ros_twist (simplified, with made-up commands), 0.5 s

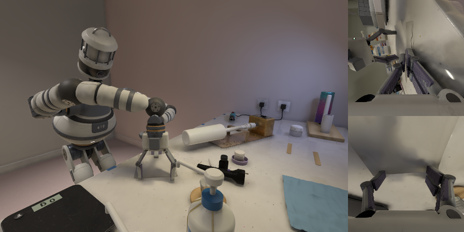R 577 -85 13, 13 -14 -98, 80 60 2, 96. L 484 15 18, 60 -70 -39, -26 30 -92, 1. Camera 915 -441 337, -58 78 -23, 80 60 1

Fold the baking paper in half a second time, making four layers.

right_twist: {linear: {x: 0.000, y: 0.000, z: 0.000}, angular: {x: 0.00, y: 0.00, z: 0.00}}
right_gripper: {position: 0.095}
left_twist: {linear: {x: -0.007, y: 0.009, z: 0.011}, angular: {x: 0.00, y: 0.01, z: -0.01}}
left_gripper: {position: 0.016}
